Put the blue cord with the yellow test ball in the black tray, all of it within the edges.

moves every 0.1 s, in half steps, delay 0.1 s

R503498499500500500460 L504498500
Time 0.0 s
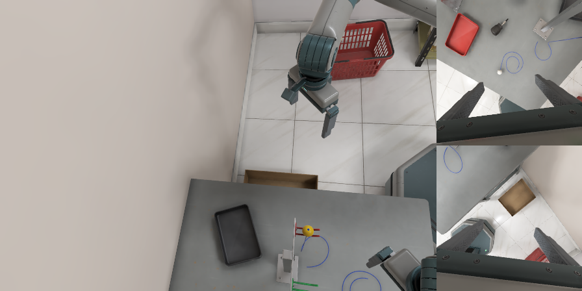C562 R527709371500600500446500584128e569655444 L559707258500600500446500584128e642652244

R503494493499502502460 L508498497
R504490482499504502460 L515498491
R503480460499510506468 L529498480
R502468433499516511500 L544498465
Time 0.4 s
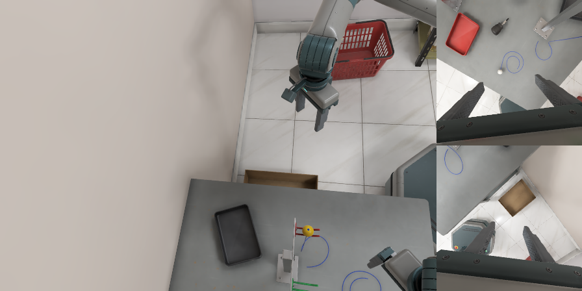C562 R527708369499600500448500585056e569655442 L560707257500600500446500584128e644652242

R500456405498524514500 L562498451
R500446385496530518500 L579498439
R498440374495532520500e495442396 L584498437
R498436369494534522500 L580498440
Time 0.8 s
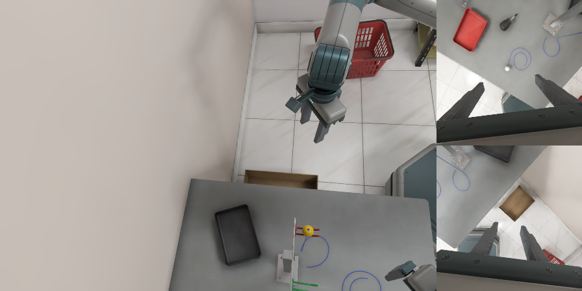C562 R526701352491600499461497592056e567648430 L570707248500600500446500584128e654651231

R498436369496534522500 L566498453
R498436369494534522500 L548498467
R498438369495534520500 L529498480
R498440369495534520500
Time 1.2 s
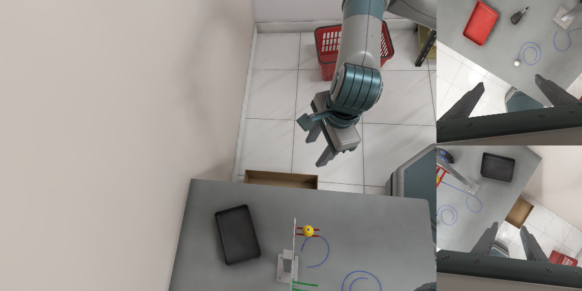C562 R526691332479598500480496598056e568638411 L579707242500600500446500584128e662651223

R496442369494534522500e525456355
R495444368496534522500e533462352
R493448367496532522500e539472344
R491454366495532520500e542486337
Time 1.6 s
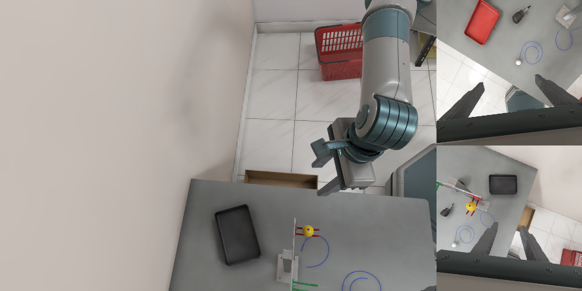C562 R524682310469595503499496600056e573631388 L579707241500600500446500584128e662651223

R489464370495530520500
R485472379496528518500
R486480401497522516500
R489486429497514512500 L504498502
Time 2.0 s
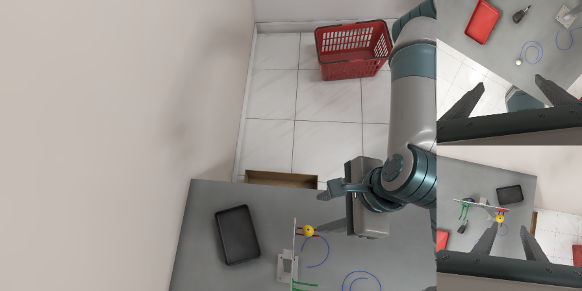C562 R522677290461592508516498599056e580632363 L580707241500600500446500584128e662651223

R494492460498508508500
R497494483 L503498503
hold
hold
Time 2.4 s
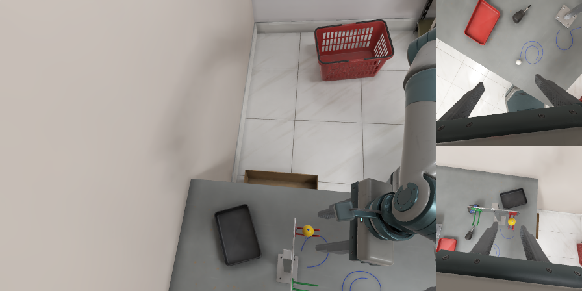C562 R521676285459591509519499598056e583633356 L580707241500600500446500584128e662651223

hold
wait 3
R505498504 L503496503
R504496506
hold
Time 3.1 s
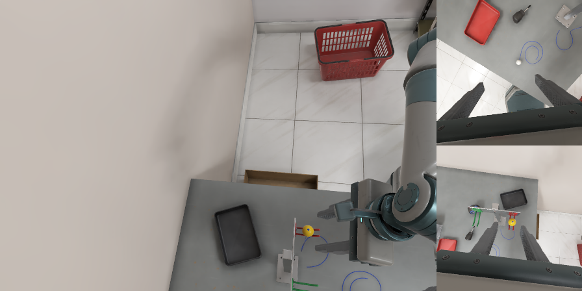C562 R521676285458591508519500598056e583633356 L580707241500600500446500584128e662651223

hold
R503498503
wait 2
R499506506
R494518508
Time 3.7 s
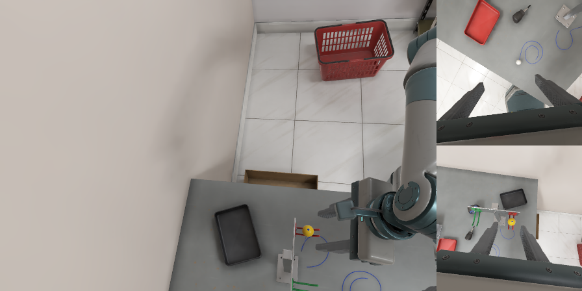C562 R521676285458591508519500598056e583633356 L580707241500600500446500584128e662651223

R487538514
R478556519
R476566520
R475566517
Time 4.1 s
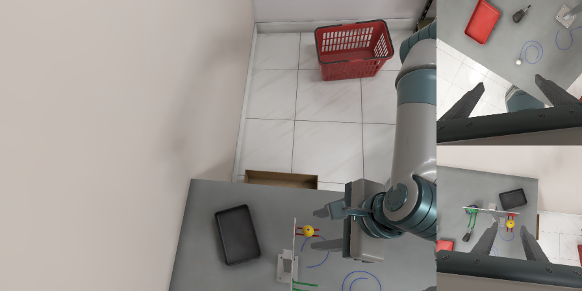C562 R518684287458591509519499598056e579636360 L580706241500600500446500584128e662651223

R479554512
R486540507
R493522506
hold
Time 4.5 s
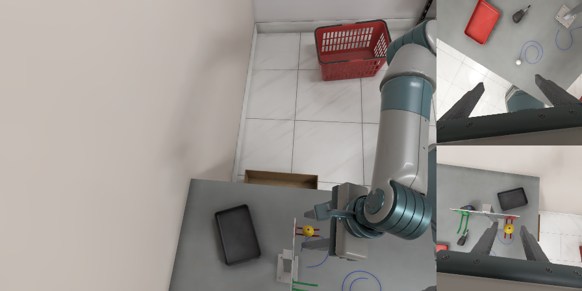C562 R515692289458591509519499598056e576639362 L580707241500600500446500584128e662651223

R501500503
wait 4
R502498501
hold
hold
hold
R502498501500500500463
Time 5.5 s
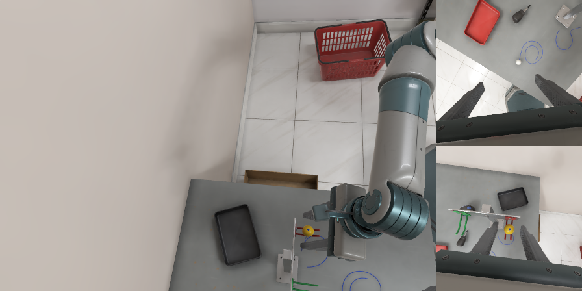C562 R515692289458591508519500598056e576639362 L580707241500600500446500584128e662651223

hold
hold
hold
R504498502
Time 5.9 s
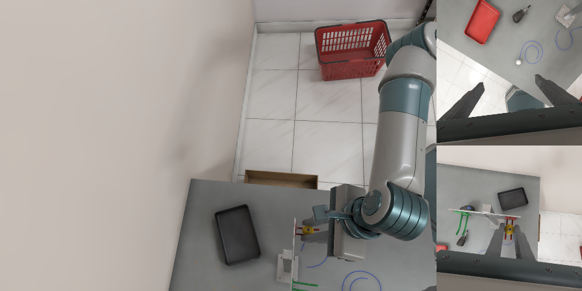C562 R515692288459591509519499598023e576639361 L580707241500600500446500584128e662651223

R508490502499500502494
R515478500
R525452498497496505500
R537428495498492510500
R550404492496488514500
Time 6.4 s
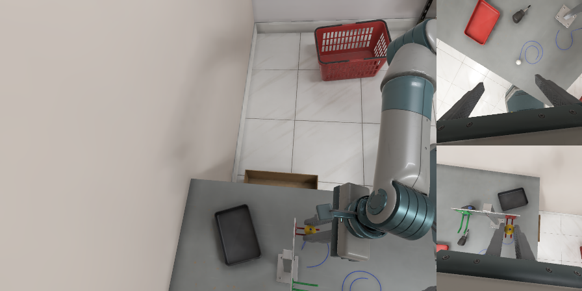C562 R516689288458590508519500598023e577638362 L580707241500600500446500584128e662651223

R559388492496484518500e539436520
R559378496495482520500e542430528
R556374502496482522500
R547372517495482524500
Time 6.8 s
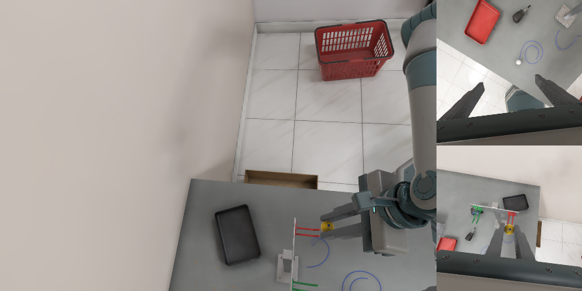C562 R525671286448585502509504599023e584624368 L580706241500600500446500584128e662651223

R539372531495482524500 L501498503
R527372547496482522500
R518372557496480522500
R508376565496480522500
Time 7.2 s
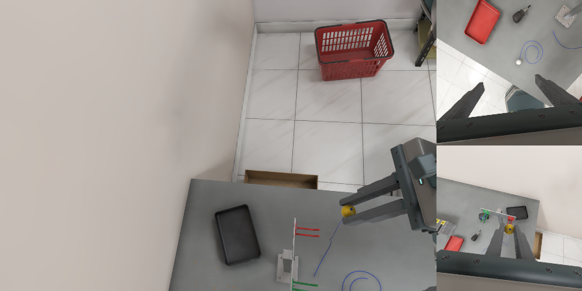C562 R531650291437577494498507600023e589615379 L580706241500600500446500584128e662651223

R496380566495480524500
R463400562495480526500e503484585
R427424554494478528500
R394456544495480526500
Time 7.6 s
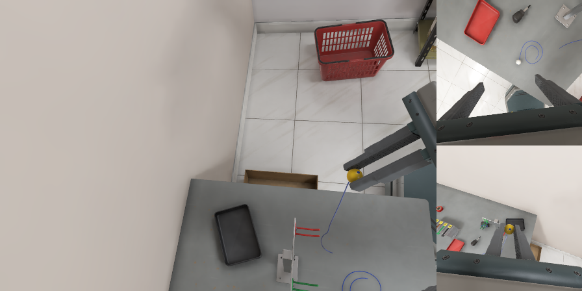C562 R529632301429568484486508599023e591611394 L580706241500600500446500584128e662651223

R376476535495480526500
R367490527495480524500
R366494520495480524500
R366496509495482524500
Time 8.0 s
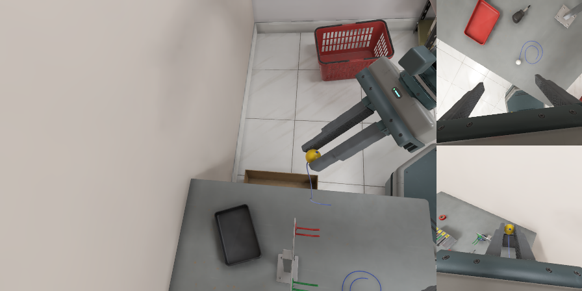C562 R509629306423558474474508596023e583617402 L580707241500600500446500584128e662651223

R367496498493482525500
R372496487494482523500
R379496480494482523500e460550477
R393496479495486520500
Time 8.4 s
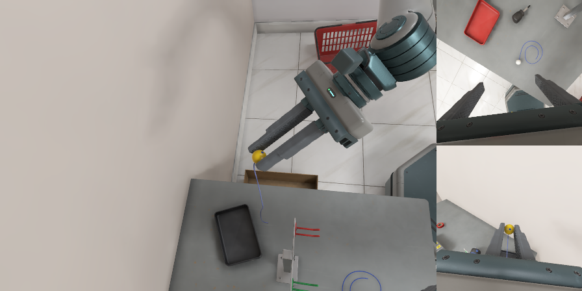C562 R488628306419547465463507593023e576626402 L580706241500600500446500584128e662651223

R408496480496488518500
R426494484497490516500
R443494485496492514500
R459496488498494510500
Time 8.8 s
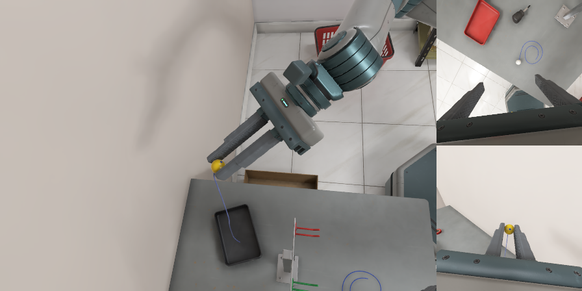C562 R472628303418539458456505590023e572631398 L580706241500600500446500584128e662651223

R475496493
R488498497498498504500
hold
hold
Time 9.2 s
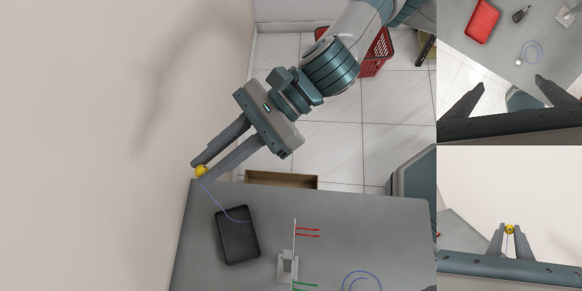C562 R468628302418536456454504589023e571633396 L580706241500600500446500584128e662651223

hold
hold
hold
hold
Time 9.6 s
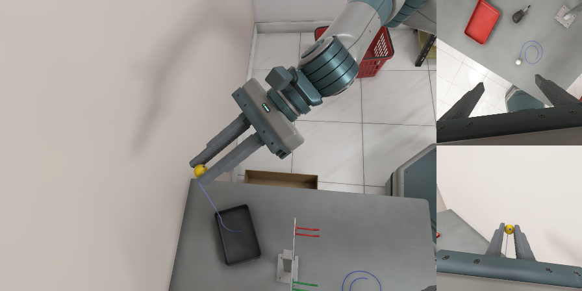C562 R468628302418536456454504589023e571633396 L580706241500600500446500584128e662651223

R505496498
hold
hold
hold
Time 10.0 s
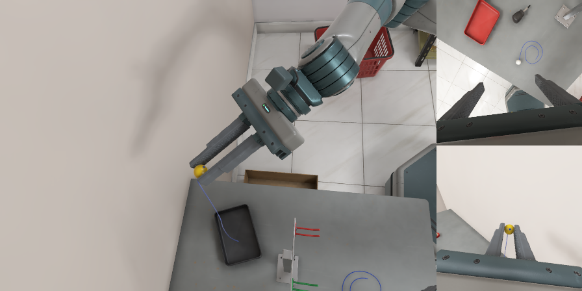C562 R468628302418536456454504589023e571633396 L580706241500600500446500584128e662651223

hold
hold
hold
hold
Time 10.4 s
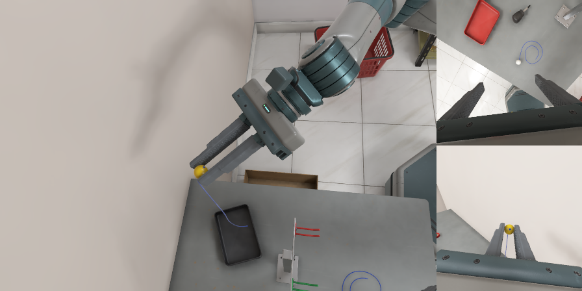C562 R468628301418536456454504589023e571633396 L580706241500600500446500584128e662651223

hold
hold
hold
hold
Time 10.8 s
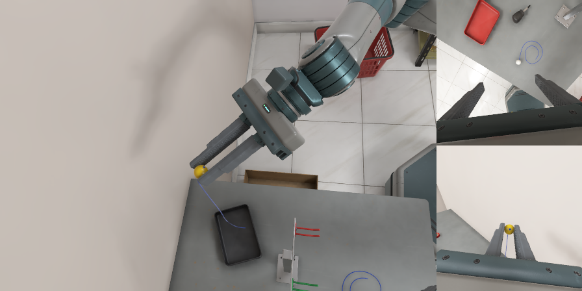C562 R468628301418536456454504589023e571633396 L580706241500600500446500584128e662651223

hold
hold
hold
hold
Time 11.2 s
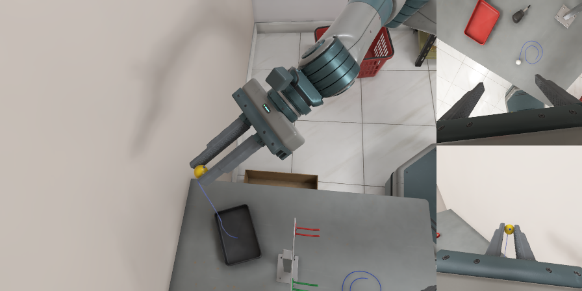C562 R468628301418536456454504589023e571633396 L580706241500600500446500584128e662651223

hold
hold
hold
hold
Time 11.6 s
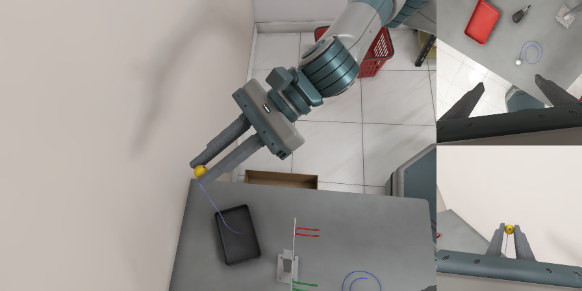C562 R468628302418536456454504589023e571633396 L580706241500600500446500584128e662651223

hold
hold
hold
hold
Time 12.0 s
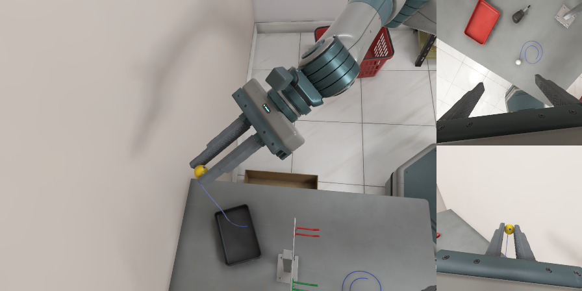C562 R468628302418536456454504589023e571633396 L580706241500600500446500584128e662651223

hold
hold
hold
hold
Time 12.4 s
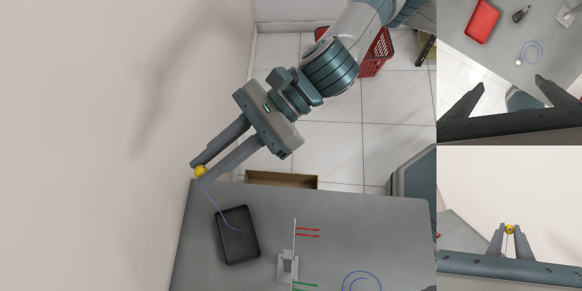C562 R468628302418536456454504589023e571633396 L580706241500600500446500584128e662651223

hold
R504510502502498501500
R503524503503498499500
R500554504504496495500
R499580506506496492500
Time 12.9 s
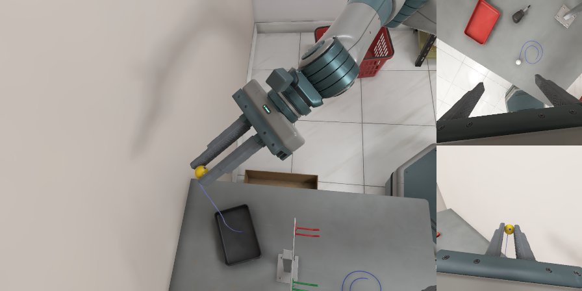C562 R468630302418536456454504589023e570634398 L580706241500600500446500584128e662651223

R499610506509494489500
R499626506511492485500
R501636503513490482500
R502642501514490480500e474548499
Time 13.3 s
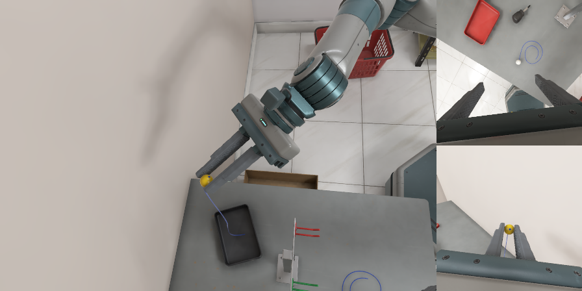C562 R467647302422543455451502587023e566640401 L580706241500600500446500584128e662651223

R503642499515490481500
R503642497515490481500
R503642497516490479500
R503642499516490479500
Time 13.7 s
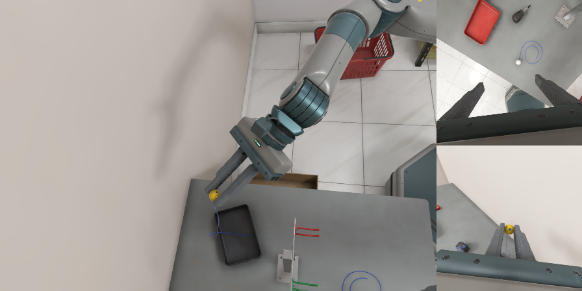C562 R467670302430555455446501584023e563648401 L580706241500600500446500584128e662651223

R503642499515490481500
R503642499513490482500
R503642497512490483500
R503640499512492483500e480562471
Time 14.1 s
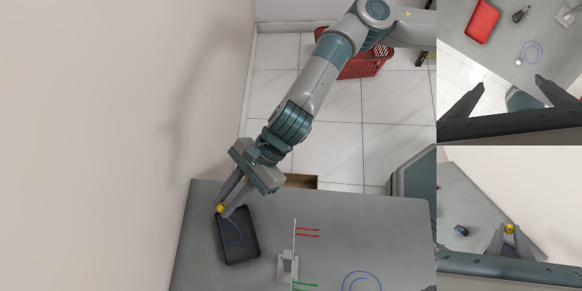C562 R467693302439566456442500581023e559657399 L580706241500600500446500584128e662651223

R503640499511492485500e480562467
R503638499511492485500
R503636497509494489500
R503632499
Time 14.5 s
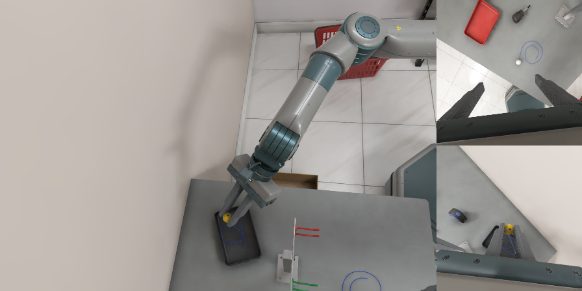C562 R466716302447574458438500579023e556667396 L580706241500600500446500584128e662651223

R503630497503498497500
R503628499
R503622499
R503614499
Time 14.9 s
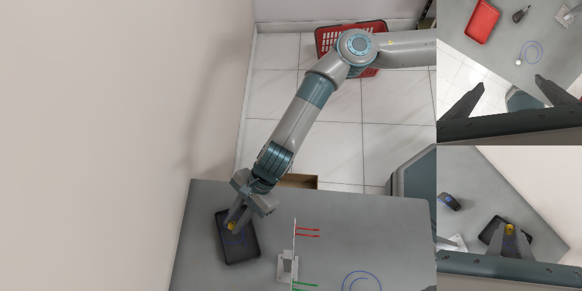C562 R466737301449576459437500578023e555677395 L580706241500600500446500584128e662651223

R504598500
R504584500
R504564502
R504546502e500526485
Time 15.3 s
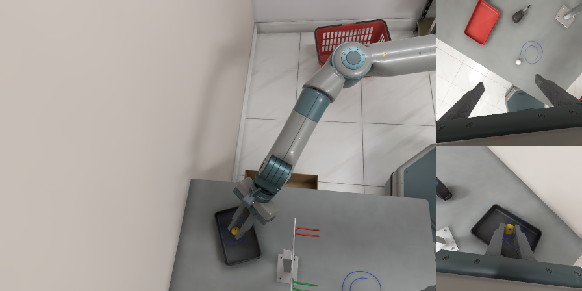C562 R466754301449576459437500578023e554685394 L580706241500600500446500584128e662651223

R502526501
hold
R504502500
hold
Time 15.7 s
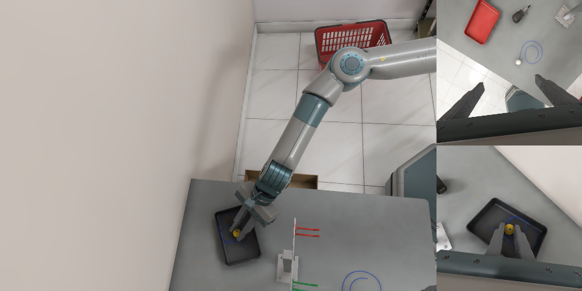C562 R466759301449576459437500578023e554686393 L580706241500600500446500584128e662651223

hold
hold
R504496502500500500521
hold
hold
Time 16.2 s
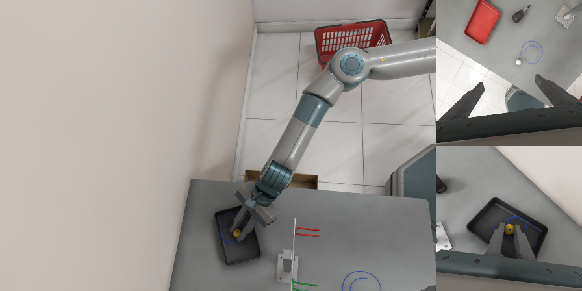C562 R466759301449576459437500578038e554686393 L580706241500600500446500584128e662651223

hold
R504492502
R505484503
R510464507
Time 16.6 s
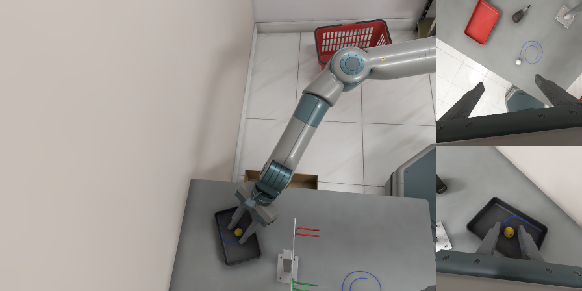C562 R466759301449576459437500578044e554686393 L580706241500600500446500584128e662651223

R518442513
R530418520
R539400529
R546394534
